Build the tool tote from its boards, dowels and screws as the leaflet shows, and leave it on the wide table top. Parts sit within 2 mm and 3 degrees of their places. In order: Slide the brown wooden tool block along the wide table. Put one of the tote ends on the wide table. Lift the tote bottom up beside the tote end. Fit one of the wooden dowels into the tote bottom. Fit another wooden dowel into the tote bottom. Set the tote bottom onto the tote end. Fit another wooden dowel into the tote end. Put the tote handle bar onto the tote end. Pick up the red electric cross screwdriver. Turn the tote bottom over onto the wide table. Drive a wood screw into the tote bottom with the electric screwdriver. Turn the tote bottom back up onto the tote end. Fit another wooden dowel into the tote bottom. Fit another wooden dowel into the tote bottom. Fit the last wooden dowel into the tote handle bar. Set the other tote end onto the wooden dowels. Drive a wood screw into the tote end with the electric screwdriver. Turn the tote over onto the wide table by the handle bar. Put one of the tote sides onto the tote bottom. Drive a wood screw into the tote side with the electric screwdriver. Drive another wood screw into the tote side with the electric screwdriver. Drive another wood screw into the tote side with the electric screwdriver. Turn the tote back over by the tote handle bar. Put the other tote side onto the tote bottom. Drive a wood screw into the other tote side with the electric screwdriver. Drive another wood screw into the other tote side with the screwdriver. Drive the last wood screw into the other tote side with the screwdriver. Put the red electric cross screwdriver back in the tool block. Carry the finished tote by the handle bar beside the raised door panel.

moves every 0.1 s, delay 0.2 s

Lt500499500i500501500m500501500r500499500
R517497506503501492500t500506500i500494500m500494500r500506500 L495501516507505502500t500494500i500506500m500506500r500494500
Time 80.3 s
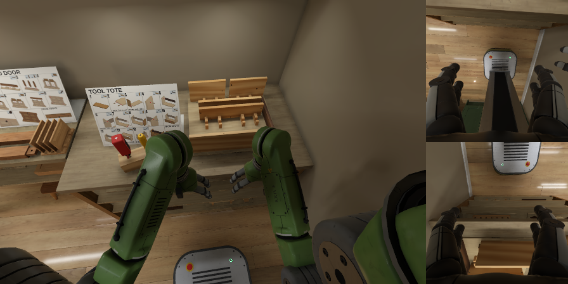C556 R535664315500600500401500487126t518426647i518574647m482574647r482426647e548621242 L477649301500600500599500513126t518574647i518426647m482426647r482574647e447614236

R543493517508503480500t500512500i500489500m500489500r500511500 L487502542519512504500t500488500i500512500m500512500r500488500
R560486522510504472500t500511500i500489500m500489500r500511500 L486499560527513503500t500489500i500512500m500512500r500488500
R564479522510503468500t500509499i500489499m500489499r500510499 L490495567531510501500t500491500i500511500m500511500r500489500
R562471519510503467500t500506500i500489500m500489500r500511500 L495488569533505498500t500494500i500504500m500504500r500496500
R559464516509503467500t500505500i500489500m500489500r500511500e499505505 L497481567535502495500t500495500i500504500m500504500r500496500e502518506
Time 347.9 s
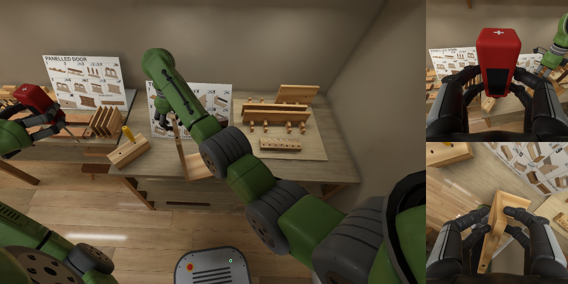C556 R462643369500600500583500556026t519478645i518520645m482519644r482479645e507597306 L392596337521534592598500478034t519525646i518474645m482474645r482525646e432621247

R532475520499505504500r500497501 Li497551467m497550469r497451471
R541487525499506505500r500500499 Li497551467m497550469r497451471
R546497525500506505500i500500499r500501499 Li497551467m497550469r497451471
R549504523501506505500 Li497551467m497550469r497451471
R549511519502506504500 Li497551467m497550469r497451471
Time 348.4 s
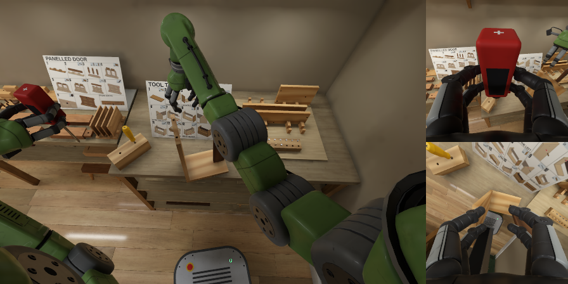C556 R477628378494600500587505549040t519472646i518528647m482527646r482471647e514587311 L392597338521535592598500478034t519525646i518474645m482474645r482525646e432621248

R549517517503506503500 Li497551467m497550469r497451471
R548521516503505503500 Li497551467m497550469r497451471
R548524514503505503500 Li497551467m497550469r497451471
R548526512504505502500 Li497551467m497550469r497451471
R548528510505505502500e523529496 Li497551467m497550469r497451471e499499501
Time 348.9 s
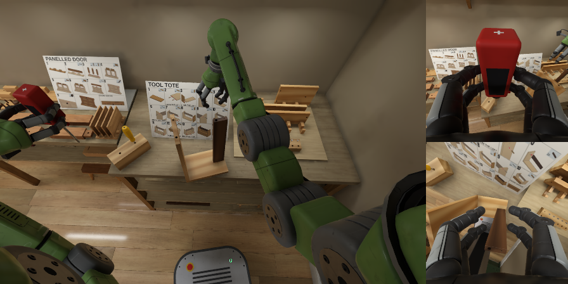C556 R502636389487599505591510540040t519472646i518528646m482528646r482472646e528593314 L392596337521534592598500478034t519525646i518474645m482474645r482525646e432621248

R547529507505505502500 Li497551467m497550469r497451471
R546530504504505501500 Li497551467m497550469r497451471
R544530503504504500500 Li497551467m497550469r497451471
R544534501505504499500 Li497551467m497550469r497451471
R544534500505504499500 Li497551467m497550469r497451471
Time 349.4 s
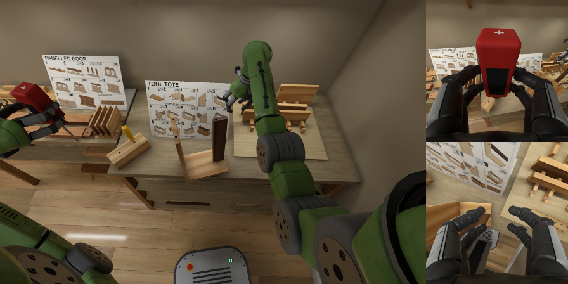C556 R526651394485598513594510533040t519472646i518528646m482528646r482472646e541606311 L392595337521534592598500478034t519525646i518474645m482474645r482525646e431620248

R543535498505504499500 Li497551467m497550469r497451471
R541536497505504499500 Li497551467m497550469r497451471
R539539495504503498500 Li497551467m497550469r497451471
R536541494504503498500 Li497551467m497550469r497451471
R533540493504503498500 Li497551467m497550469r497451471
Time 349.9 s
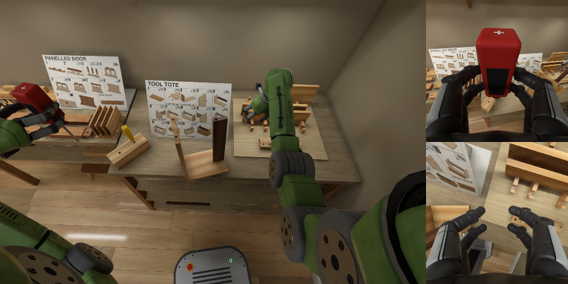C556 R548670394487597521596507527040t519472646i518528646m482528646r482472646e550617304 L392595337521534592598500478034t519525646i518474645m482474645r482525646e431620248

R530537492504502498500 Li497551467m497550469r497451471
R526533493504502498500 Li497551467m497550469r497451471
R522529494503502498500 Li497551467m497550469r497451471
R519523495503502498500 Li497551467m497550469r497451471
R516519496 Li497551467m497550469r497451471
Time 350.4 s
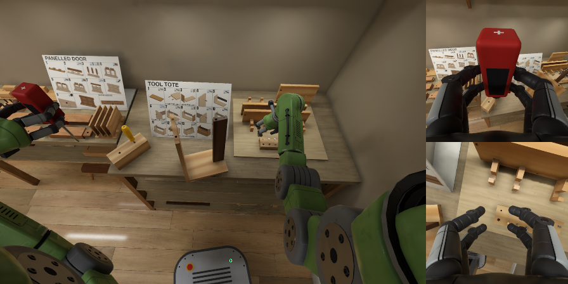C556 R564690391491596527597503523040t519472646i518528646m482528646r482472646e555626298 L392595337521534592598500478034t519525646i518474645m482474645r482525646e431620248

R512516496502501499500 Li497551467m497550469r496451471
R509511497 Li497551467m497550469r496451471
R506506497 Li497551467m497550469r496451471
R503501499 Lt501463482i497551467m497550469r496451471
Li497551467m497550469r496451471
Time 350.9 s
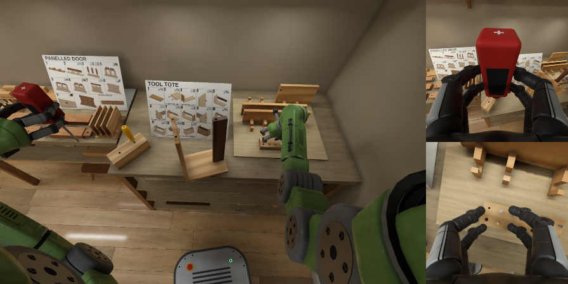C556 R571699390493595530598500522040t519472646i518528646m482528646r482472646e557629296 L392595337521534592598500478034t519525646i518474645m482474645r482525646e431620248

Li497551467m497550469r496451471
Li497551466m497550468r496450470
Li497551466m497550468r497450470
Li497551466m497550468r497450470
Lt499463482i497551467m497550469r497450471
Li497551467m497550469r497450471
R499500499 Li497551466m497550468r497450470
Li497551467m497550468r497450470
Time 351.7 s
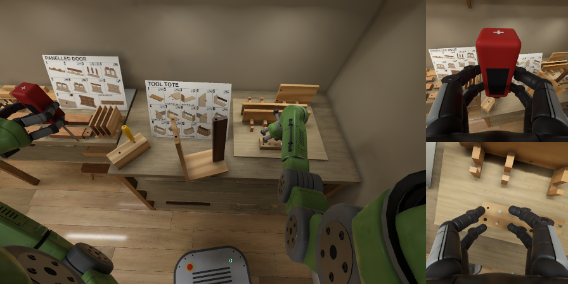C556 R572699390493595530598500521040t519472646i518528646m482528646r482472646e558629296 L392595337521534592598500478034t519525646i518475645m482475645r482525646e431620248

Li497551467m497550468r497450470
R500499499 Li497551467m497550468r497450470
Li497551467m497550468r497450470
Rt500502500i500498500m500498500r500502500 Li497551467m497550468r497450470
R500500499t500508500i500492500m500492500r500508500 Li497551467m497550468r497450470
R500501499t500511500i500489500m500489500r500511500 Li497551467m497550468r497450470
R500502499500501500500t500510500i500489500m500489500r500511500 Li497551467m497550468r497450470
